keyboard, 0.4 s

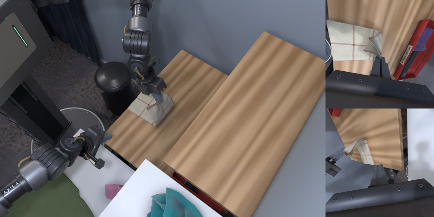R -232 933 378, 41 74 53, -45 67 -59, 0. L -40 929 531, 30 93 -22, 76 -37 -54, 3. Base. Camera 1842, -2 88 47, 100 3 0

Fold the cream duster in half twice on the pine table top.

L> a22 f17 w17 i2 j2
